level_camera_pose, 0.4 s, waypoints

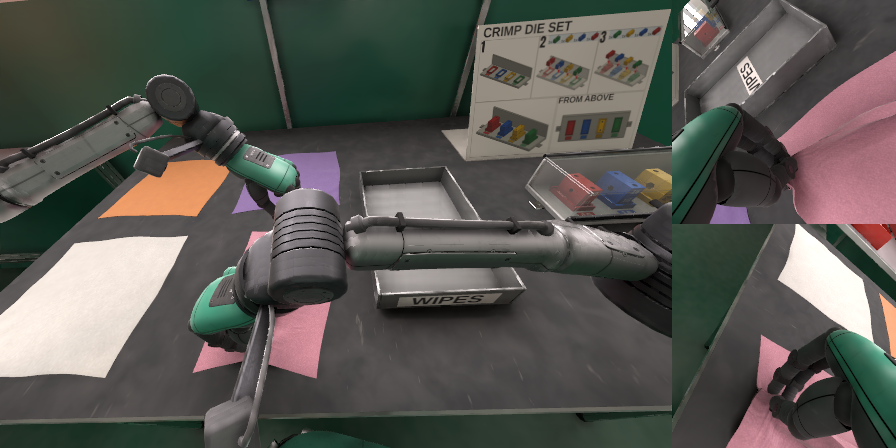R -137 314 97, -2 100 0, -99 -2 13, 0, tips 15 42 123, 23 54 125, 6 53 124, -10 43 56, -22 42 51. L -113 282 290, -1 100 0, -100 -1 10, 0, tips 21 -54 119, 16 -62 126, 5 -41 119, -10 -43 56, -22 -42 51. Base. Head 12 28. Camera 339, -5 72 70, 100 7 0
R466578274498600500401498513000t500500500i500500500m500500500r500500500l500500500 L472570322499600500400499510000t500500500i500500500m500500500r500500500l500500500 B500500500 E500500

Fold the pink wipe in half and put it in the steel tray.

R466573274498600500401498513000t502517493i498493497m499493497r499500500l501499500 L472571322t499479487i503525490m499503498
